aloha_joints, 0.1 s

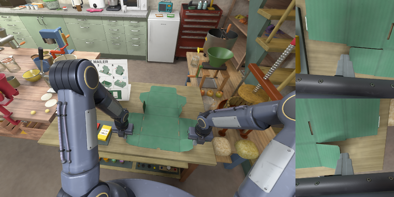R joints -1 39 4 114 -41 36 36, 415 -176 47, 0 -1 -100, 6 -100 1, 0. L joints -9 41 -18 119 -23 21 21, 390 222 13, 0 0 -100, 7 -100 -1, 0. Torso joints 526. Base. Head 11 47. Camera 52 16 740, 67 14 -73, 20 -98 0
[-0.164, 0.722, -0.319, 2.074, -0.408, 0.372, 0.370, 0.00, -0.018, 0.681, 0.061, 1.987, -0.716, 0.628, 0.625, 0.00, 0.526, 0.000, 0.000, 0.000, 0.200, 0.812]

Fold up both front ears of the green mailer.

[-0.160, 0.722, -0.313, 2.073, -0.404, 0.373, 0.367, 0.00, -0.074, 0.652, 0.096, 1.982, -0.671, 0.684, 0.654, 0.00, 0.526, 0.000, 0.000, 0.000, 0.200, 0.812]
